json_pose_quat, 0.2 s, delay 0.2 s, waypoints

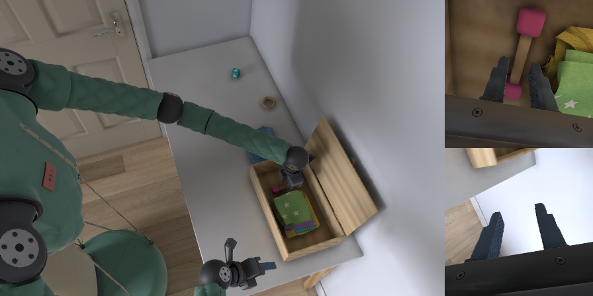R 642 -345 1027, 77 1 -64, 64 0 77, 40. L 875 -24 834, 0 0 -100, 0 -100 0, 26. Base. Camera 451 -537 2155, 14 49 -86, 96 -29 -1
{"right": {"position": [0.642, -0.345, 1.027], "rotation": [0.297, 0.640, 0.641, 0.302], "gripper": 0.040}, "left": {"position": [0.875, -0.024, 0.834], "rotation": [0.001, -1.000, -0.002, -0.002], "gripper": 0.026}, "base": [0.000, 0.000, 0.000]}

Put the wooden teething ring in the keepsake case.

{"right": {"rotation": [0.298, 0.642, 0.639, 0.300]}, "left": {"position": [0.875, -0.024, 0.874], "rotation": [0.000, -1.000, -0.002, -0.001], "gripper": 0.029}}
